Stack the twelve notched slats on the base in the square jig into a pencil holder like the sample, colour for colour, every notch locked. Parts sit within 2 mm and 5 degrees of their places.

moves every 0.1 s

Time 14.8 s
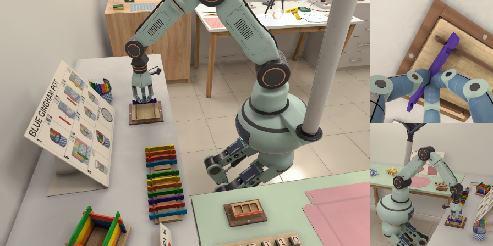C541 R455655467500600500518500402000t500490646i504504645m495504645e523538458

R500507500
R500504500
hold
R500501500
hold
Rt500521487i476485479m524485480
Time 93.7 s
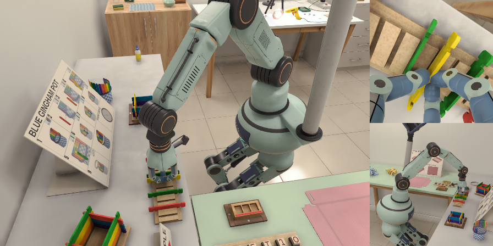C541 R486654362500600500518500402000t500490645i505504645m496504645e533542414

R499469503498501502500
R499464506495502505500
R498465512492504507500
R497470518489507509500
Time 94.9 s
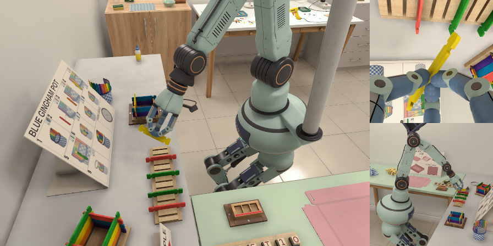C541 R478628388455583468490459409000t500490645i505504645m496504645e559518445

R489497532491514507500
R488499536492516505500
R487499538494517502500
R486500541495517500500
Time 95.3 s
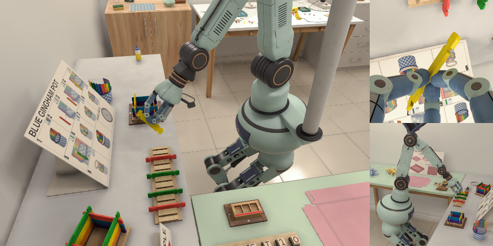C541 R473627403443577471472449419000t500490645i505504645m496504645e563517449

R486500541496517499500
R486500542496518499500
R487500542496518498500
R488500542497517497500
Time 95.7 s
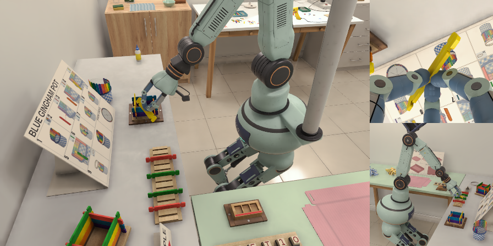C541 R467627420439577481451445433000t500490645i505504645m496504645e564517450

R490500541498517495500
R491500540498517492500
R493501537499515490500
R493502534499514488500
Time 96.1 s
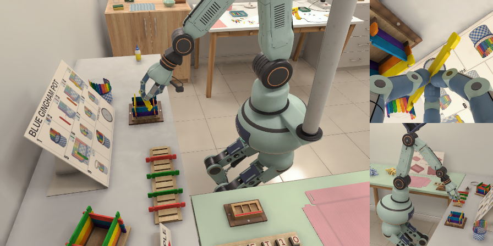C541 R464628437446584492430450449000t500490645i505504645m496504645e563517451

R494503530499513487500
R495503528500513486500
R497504525500512485500
R497505523499511484500
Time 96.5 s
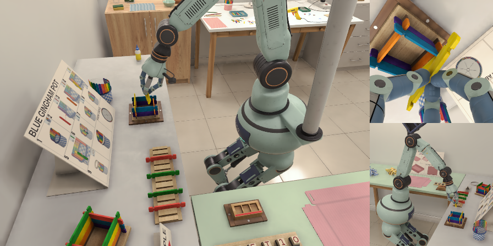C541 R463629449465594499413467464000t500490645i505504645m496504645e556519451

R497506522499510484500
R498508520499510484500
R502509517499508485500
R505510514499507486500
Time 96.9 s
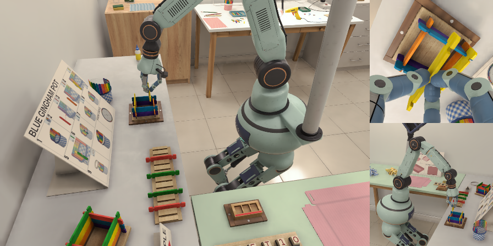C541 R464633457488599500403488477000t500490645i505504645m496504645e545523453

R506513512500506488500
R505516508500504490500
R504518504500502494500
R501516501500501498500
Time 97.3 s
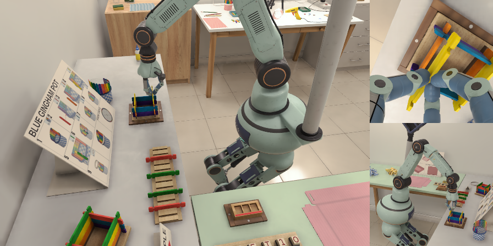C541 R466640460500600500402500482000t500490645i505504645m496504645e537527454

R501510500
hold
hold
hold
R499502500500499500500
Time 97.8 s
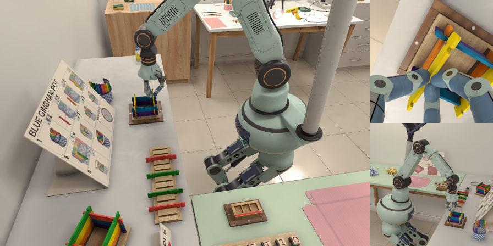C541 R466642460500600500402500482000t500490645i505504645m496504645e536528454

R499505499500498500500
R499506499
R500506500
R500505500
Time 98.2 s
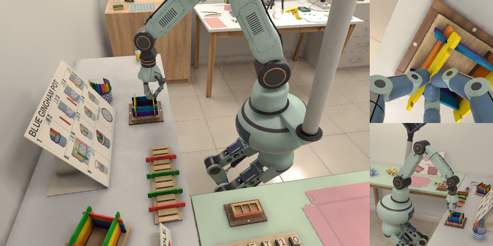C541 R466644460500600500402500480000t500490645i505504645m496504645e535529454

R500506500
R500507500
R500507500
R500505500
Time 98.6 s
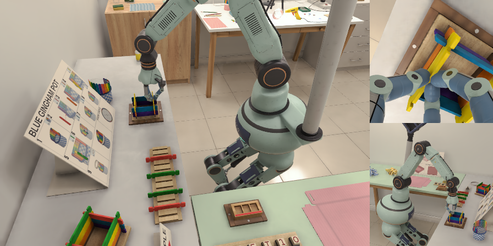C541 R466647460500600500402500480000t500490645i505504645m496504645e533530454

hold
hold
Rt500514492i483490487m517490487
Rt500499500i499500500m501500500
Rt500498500i502501500m498501500
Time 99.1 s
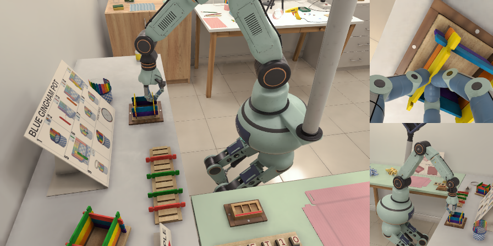C541 R466647460500600500402500480000t500489646i506504645m495504646e533530454

Rt500496500i503502500m497502500
Ri503501499m497501499
Rt500498500
Ri503501500m496502500
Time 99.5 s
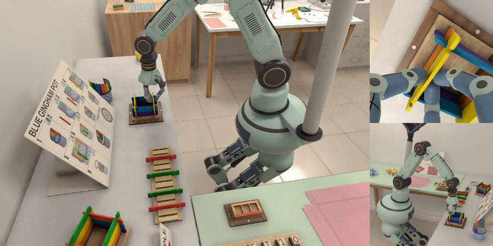C541 R466647460500600500402500480007t500485646i509506645m492506645e533530454

Ri503502501m496502501
R500495500i504502501m496502501
R500485500i503501501m497501501
R498477498500499503500t500499501
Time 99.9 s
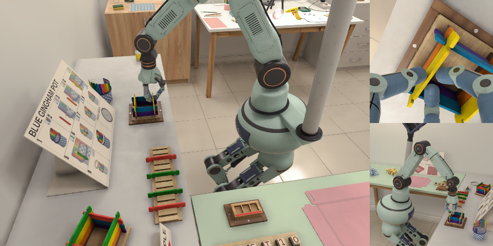C541 R466644460500600500402500480013t500485646i513508646m488508646e535529454

R495473495500497507500
R494474490500494510500
R494479486501492513500
R496485483502490514500
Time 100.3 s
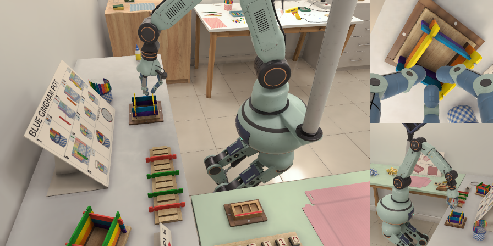C541 R463634456485599500405486473015t500484647i513508646m487508646e544523452

R500488482502489515500
R502490480502488514500
R503492479502488513500
R503494478501487513500
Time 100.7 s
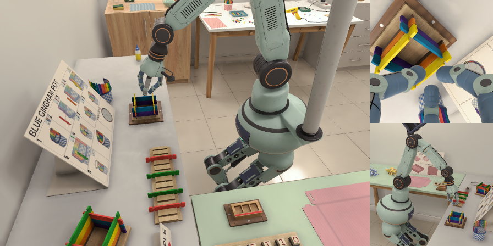C541 R463629447465594499416468456015t500484647i513508646m487508646e555519451

R503495476501486512500
R504496475502486511500
R504498473503485509500
R505499471503484507500
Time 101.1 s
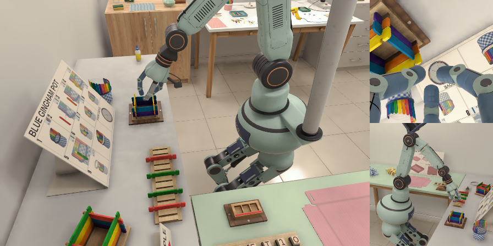C541 R464627436451587493434458438015t500484647i513508646m487508646e561517450

R506500469504483504500
R507500469504483502500
R508501468504482502500
R508501468504482502500
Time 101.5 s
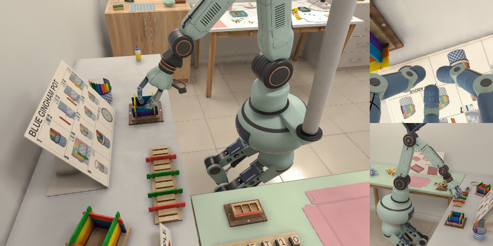C541 R467627423449585486454459421015t500484647i513508646m487508646e562517450

R509500468505483501500
R509500468505483500500
R510500469505483498500
R510501471506483496500
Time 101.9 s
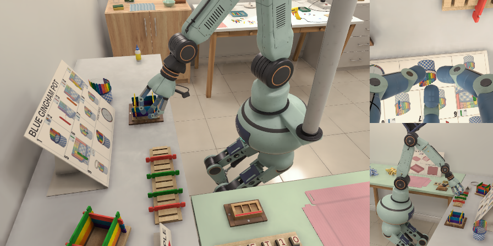C541 R471627409454586480476466409015t500484647i513508646m487508646e561517448

R509502472507484494500
R508504475507486492500
R508506477508486491500
R508508478508487490500
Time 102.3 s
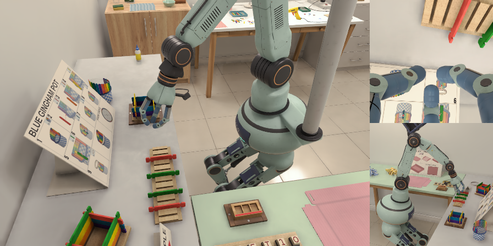C541 R475629398468593482494479402015t500484647i513508646m487508646e556519445

R507510479509488489500
R506512480509488489500
R506515482509489489500
R506518485509490489500
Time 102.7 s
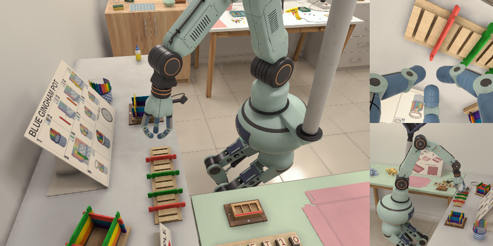C541 R479634390486599491510492401015t500484647i513508646m487508646e547524437

R506522488508492489500
R505526491506494491500
R503528495504497494500
R502526498
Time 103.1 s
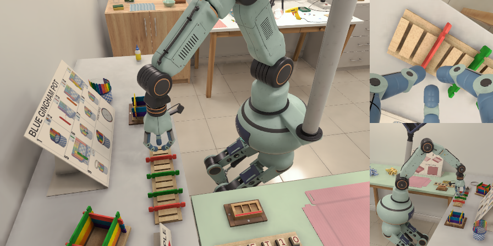C541 R481645386499600500518500402015t500484647i513508646m487508646e537531429

R501522500500500499500
R501515501
R500506500
hold
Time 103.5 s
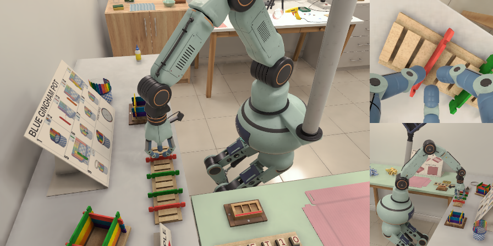C541 R481652386500600500518500402015t500484647i513508646m487508646e534534427

hold
R499505500
R499510500
R499511500
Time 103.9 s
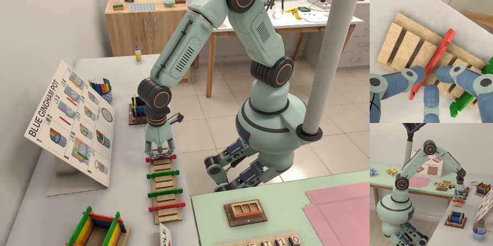C541 R481654386500600500518500402015t500484647i513508646m487508646e533535426

R500509500
R500508500
R500506500
R500504500
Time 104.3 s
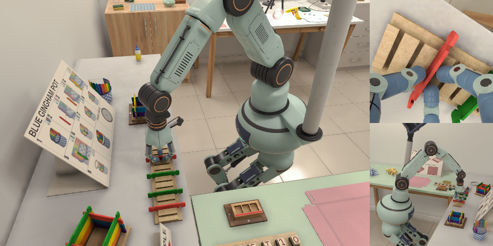C541 R481658386500600500518500402015t500484647i513508646m487508646e532537426

hold
hold
hold
Rt500506499i497498500m504498500
hold
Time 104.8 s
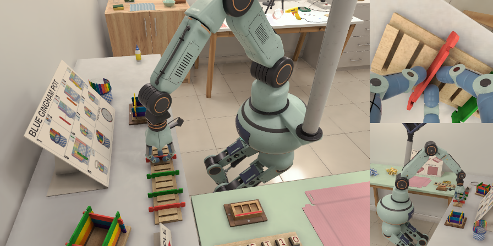C541 R481658386500600500518500402011t500487646i512507646m488507647e532537425

Rt500505500i496498500m504497500
Rt500500501i496498500m504497500
Rt500499500i501500500m504497500
Rm505497500
